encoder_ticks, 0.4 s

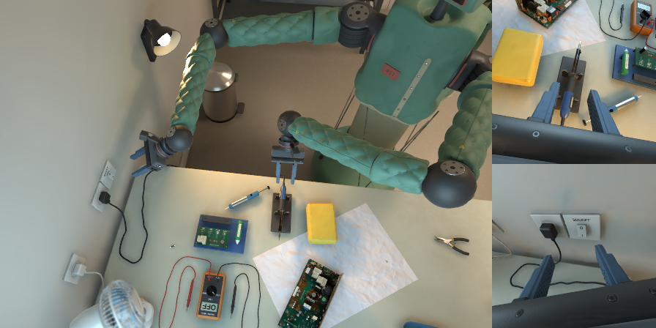R joints 78 61 -78 91 -154 73 78, 958 -613 225, 66 -56 -50, -65 -76 0, 60. L joints 105 3 -109 108 68 -98 -45, 679 -161 163, 58 34 -74, 50 -87 0, 42. Torso joints 570. Base. Camera 1157 41 1257, -36 -29 -89, -58 82 -3
2941,2747,1158,3084,297,2882,2940,60,3238,2086,803,3279,2816,938,1535,42,570,0,0,2048

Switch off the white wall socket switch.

done
